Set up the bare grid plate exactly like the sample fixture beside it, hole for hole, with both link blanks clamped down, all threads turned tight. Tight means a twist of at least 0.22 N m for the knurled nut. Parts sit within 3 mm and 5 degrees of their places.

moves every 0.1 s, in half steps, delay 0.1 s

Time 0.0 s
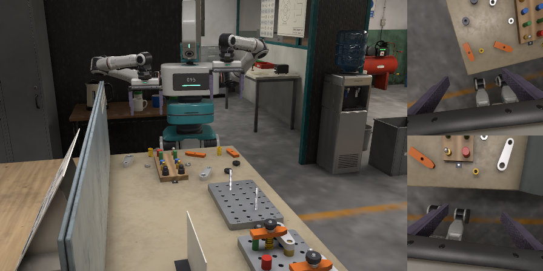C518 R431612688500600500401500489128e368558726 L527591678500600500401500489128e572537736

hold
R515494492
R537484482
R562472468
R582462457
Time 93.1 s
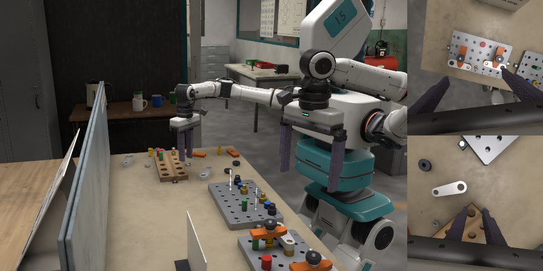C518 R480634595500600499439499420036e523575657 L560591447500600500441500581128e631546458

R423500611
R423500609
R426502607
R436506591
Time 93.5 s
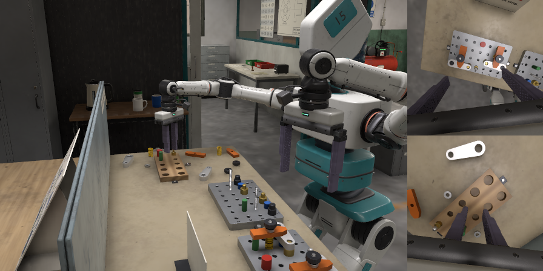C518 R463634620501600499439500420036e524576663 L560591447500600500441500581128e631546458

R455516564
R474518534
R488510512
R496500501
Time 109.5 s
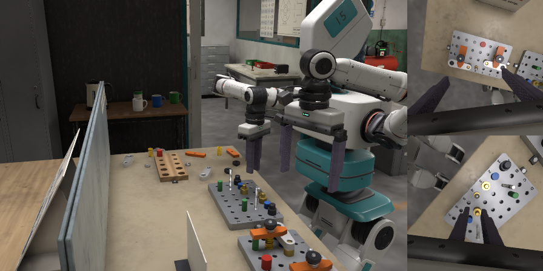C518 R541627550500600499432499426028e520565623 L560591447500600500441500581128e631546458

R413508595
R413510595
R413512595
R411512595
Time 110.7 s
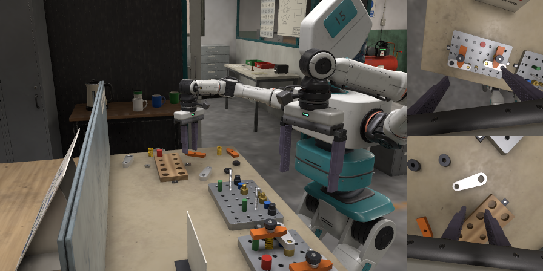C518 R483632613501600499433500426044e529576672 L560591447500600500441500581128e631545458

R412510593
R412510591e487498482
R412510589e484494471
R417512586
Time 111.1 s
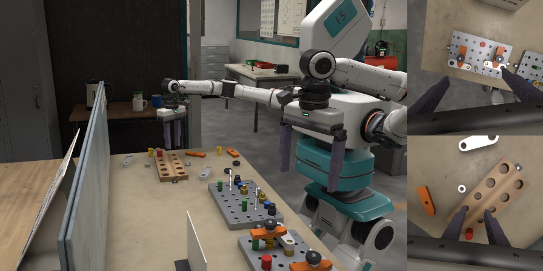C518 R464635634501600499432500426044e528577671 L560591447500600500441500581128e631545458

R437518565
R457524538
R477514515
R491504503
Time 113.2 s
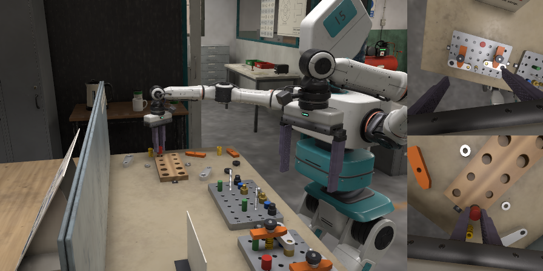C518 R450644648500600499432500426025e524580661 L560591447500600500441500581128e631545458

R555478412
R567490391
R572494384
R572494384e497492491
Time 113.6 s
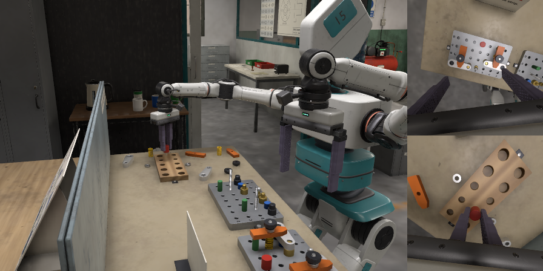C518 R461638630499600500433499426025e526578667 L560591447500600500441500581128e631545458

R572496382e491488478
R572496382
R572496382
R572494382
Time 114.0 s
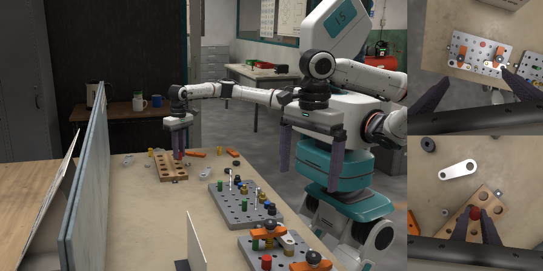C518 R477637605499600500432500426025e524577663 L560591447500600500441500581128e631546458

R572494382
R570496384
R570496384
R572496384
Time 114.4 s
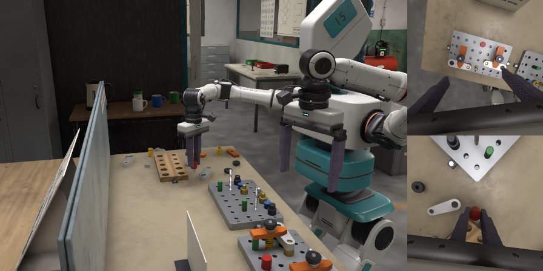C518 R492636579500600500432500426025e520575649 L560591447500600500441500581128e631546458

R572494384
R572496384e499486398
R569500388
R562508397
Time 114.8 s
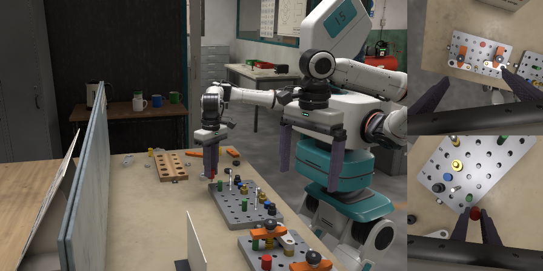C518 R509636553500600500432500426025e518573627 L560591447500600500441500581128e631545458

R544522428
R525532460
R509522485
hold
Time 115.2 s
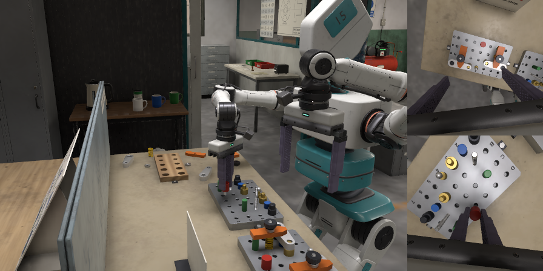C518 R519640537500600500432500426025e520574612 L560591446500600500441500581128e631545458

R500500500
hold
hold
hold
R500508502
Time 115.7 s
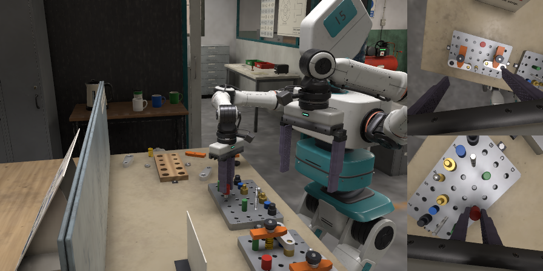C518 R519641536500600499432500426025e520575612 L560591447500600500441500581128e631545458

R500516502
R500522500
R498522500
R500522500
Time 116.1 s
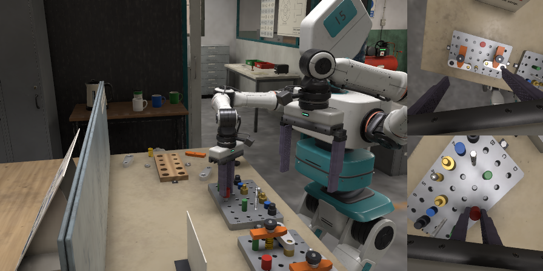C518 R519645536500600499432500426025e520577612 L560591447500600500441500581128e631545458

R500520500
R500512500
hold
hold
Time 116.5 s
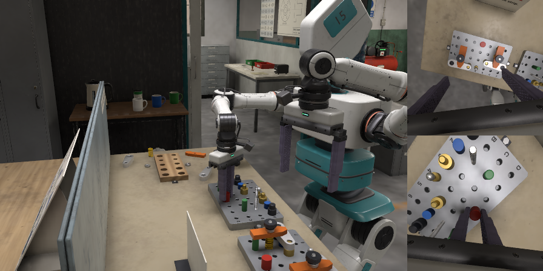C518 R519648536500600499432500426025e520579612 L560591447500600500441500581128e631545458

hold
R500502500500500500510
R500502500500500500509
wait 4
R500494500
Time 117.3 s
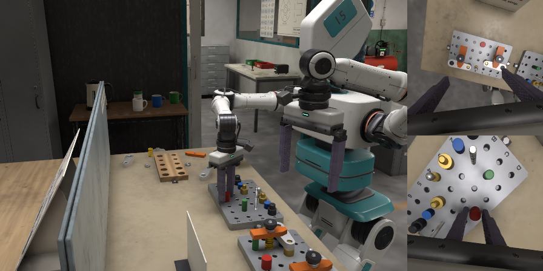C518 R519649536500600499432500426034e520579612 L560591447500600500441500581128e631545458

R500472502
R497444504500496500522
R495420517500482500500
R490412537500466500500
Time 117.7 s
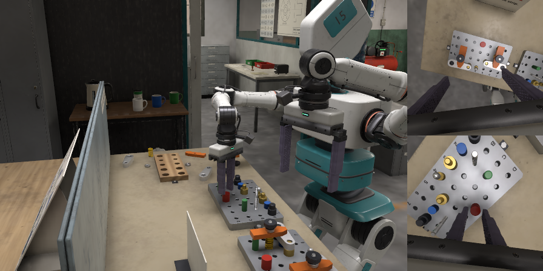C518 R518637538500600499437499422034e520573614 L560591447500600500441500581128e631545458

R482436562500444500500
R476472583502424500500
R472504597502410500500
R469526600500404500500
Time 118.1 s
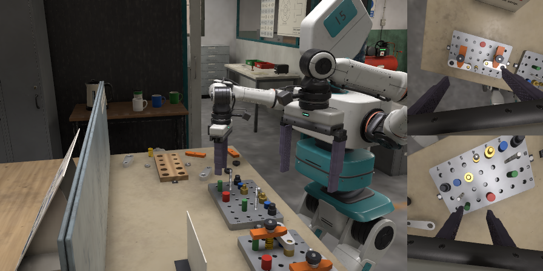C518 R514629552500600499477499403056e519571624 L560591447500600500441500581128e631545458

R469534602500404498500
R471536603502402498500
R471536603502402500500
R469538602502404500500e524516589
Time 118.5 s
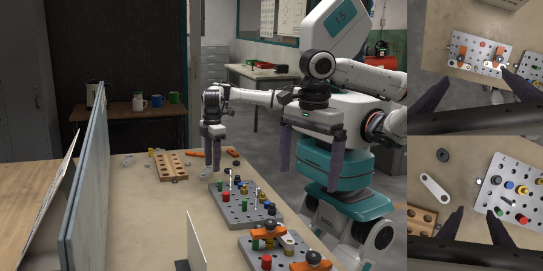C518 R508636575501600499549499413056e519577646 L560591447500600500441500581128e631545458

R472536599500408500500
R475534589500416500500
R482534562502440500500
R491530533502466500500
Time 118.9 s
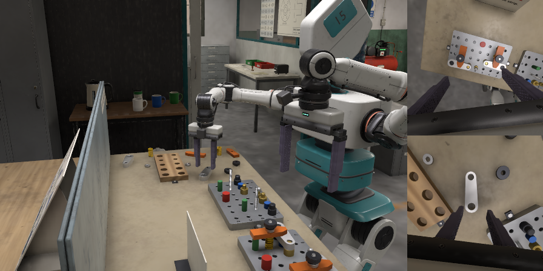C518 R501644595500600499592499461056e525581665 L560591447500600500441500581128e631545458

R496518513
hold
R500500500500500500500
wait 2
R500520500
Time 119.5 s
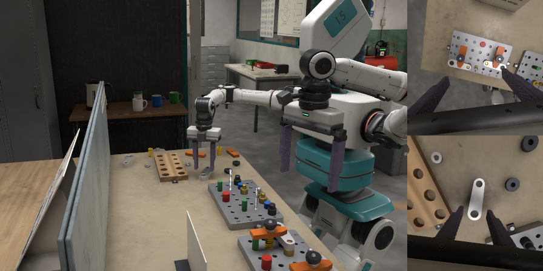C518 R501648598500600500596500470056e527583668 L560591447500600500441500581128e631545458

R500540500
R500542500
R500532500500500500460
R500516500500500500460
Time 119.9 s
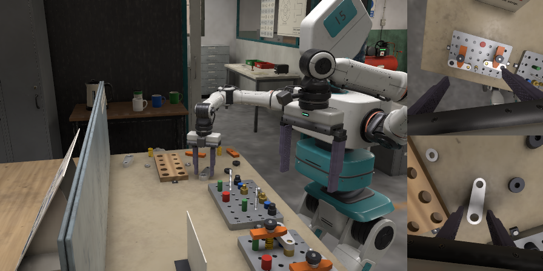C518 R501654598500600500595500470056e527585668 L560591447500600500441500581128e631545458

R500504500500500500460
hold
R500500500
R500500500500500500460
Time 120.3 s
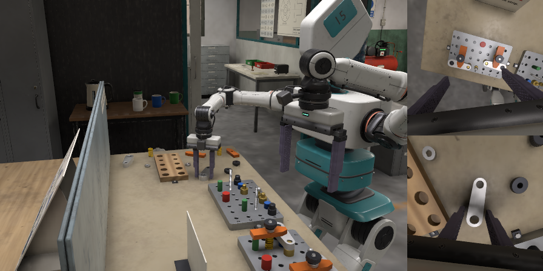C518 R501656598500600500595500470040e527586668 L560591447500600500441500581128e631545458

R500496500
R500472500
R501442496
R508412487500498500500
